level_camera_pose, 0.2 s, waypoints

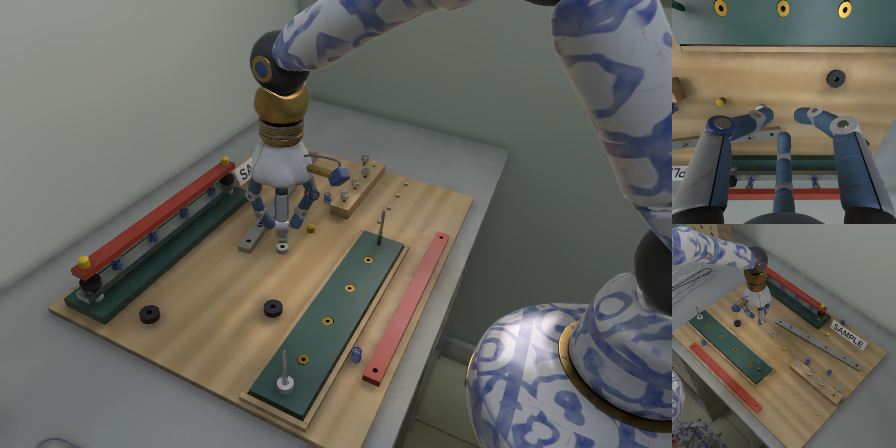R -54 457 588, 0 100 -1, -82 0 -57, 28, tips 0 -22 147, 19 11 146, -19 11 147. Base. Camera 564, 4 61 79, 100 -6 0
R487614397500600499418500443028t500500500i500500500m500500500 B500500500

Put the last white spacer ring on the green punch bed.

R485623409500600500418500443028m499499500
